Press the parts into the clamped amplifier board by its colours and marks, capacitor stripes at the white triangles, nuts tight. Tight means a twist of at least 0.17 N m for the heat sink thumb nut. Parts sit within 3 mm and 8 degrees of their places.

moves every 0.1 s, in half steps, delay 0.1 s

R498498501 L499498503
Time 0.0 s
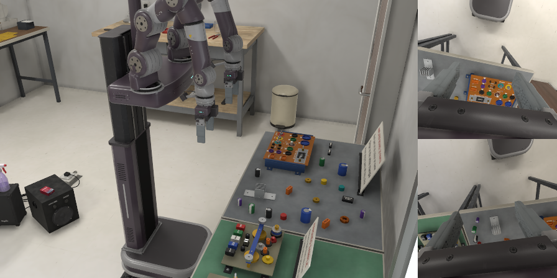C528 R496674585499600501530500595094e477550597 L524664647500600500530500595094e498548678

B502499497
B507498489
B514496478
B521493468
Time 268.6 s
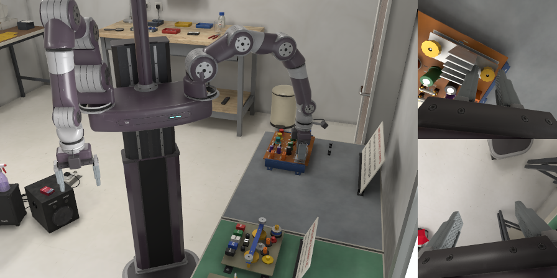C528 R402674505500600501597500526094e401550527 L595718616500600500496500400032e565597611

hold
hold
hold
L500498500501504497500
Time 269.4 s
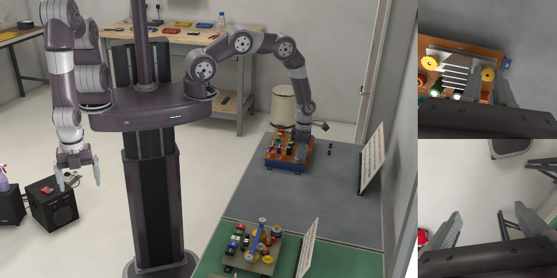C528 R402674505500600501597500526094e401550527 L595718616500600500454500411023e565597611

L499498498500604500500
L499498498500606500500
L499498498498606501500
L499498498498604501500
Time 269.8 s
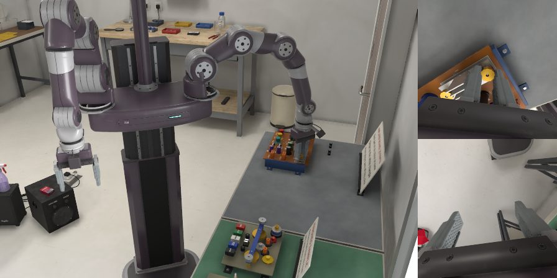C528 R402674505500600501597500526094e401550527 L595718616500600501404500472023e565597611

L497498499498604501500
L497498499498604501500
L497496499498604501500
L497496499500606500500
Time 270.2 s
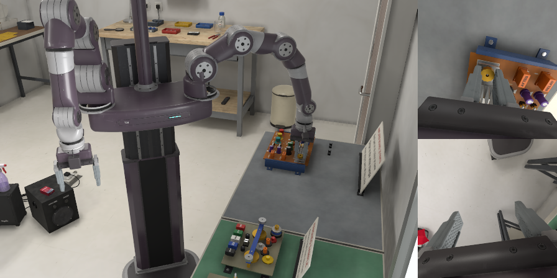C528 R402674505500600501597500526094e401550527 L595718616500600500413500549023e565597611

L497496499500606500500
L497496499500604500500
L497496499498604501500
L497496499498606501500
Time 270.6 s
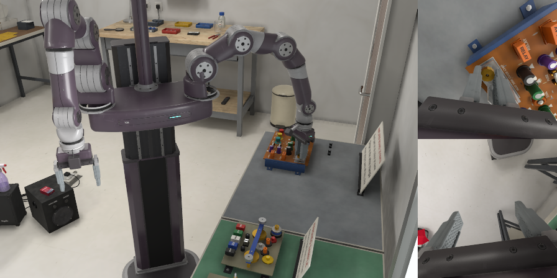C528 R402674505500600501597500526094e401550527 L595718616500600500474500597023e565597611

L497496499500606500500
L497496499500604500500
L497496499500604500500
L497496499500604500500
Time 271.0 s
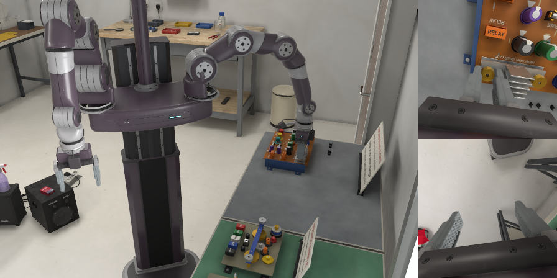C528 R402674505500600501597500526094e401550527 L595718616500600500552500586023e565597611

L497496499500606500500
L497496499500606500500
L497496499500604500500
L497496499500604500500
